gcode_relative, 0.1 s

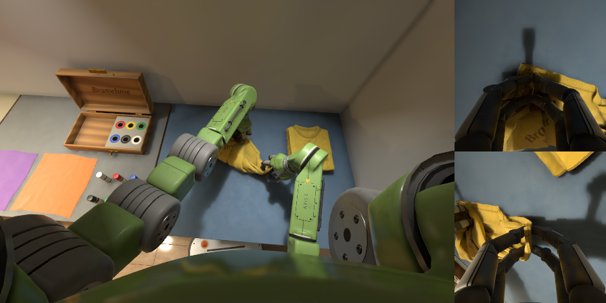R 364 -203 51, 26 23 -94, -79 -50 -35, 1, tips 19 -9 146, 18 8 146, -18 8 146, -18 -10 146. L 557 -106 21, 0 0 -100, -72 -69 -1, 0, tips 19 9 145, 18 -6 143, -18 -6 144, -18 8 144. Base. Head -6 63. Camera 94 -7 783, 45 -4 -89, -10 -100 0

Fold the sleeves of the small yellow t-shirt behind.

T1 G91 G1 X-1.8 Y-2.8 Z1.7 A-0.8 B0.4 C-0.3 S0.0
T2 G91 G1 X0.0 Y0.0 Z0.0 A0.0 B0.0 C0.0 S0.4
